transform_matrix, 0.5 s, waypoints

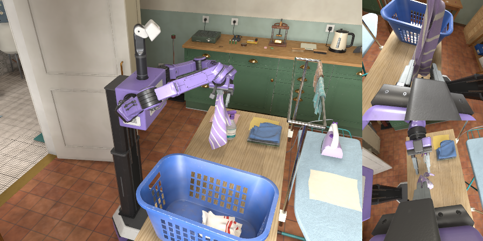R 506 -34 1329, -3 63 -77, 100 5 0, 2. L 503 59 1209, 1 -82 -57, -100 -1 0, 43. Base. Camera 761 -1435 2032, -27 80 -53, 95 31 -1
right matrix: -0.033 0.999 -0.033 0.506 0.774 0.047 0.632 -0.034 0.632 -0.005 -0.775 1.329; gripper: 0.002
left matrix: 0.000 -1.000 0.006 0.503 -0.573 -0.005 -0.820 0.059 0.820 -0.004 -0.573 1.209; gripper: 0.043
base: 0.000 0.000 0.000

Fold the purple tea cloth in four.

right matrix: -0.041 0.999 -0.025 0.509 0.815 0.048 0.578 -0.039 0.578 0.003 -0.816 1.407; gripper: 0.000
left matrix: 0.032 -0.998 0.060 0.507 -0.475 -0.068 -0.877 0.125 0.879 0.000 -0.476 1.140; gripper: 0.050
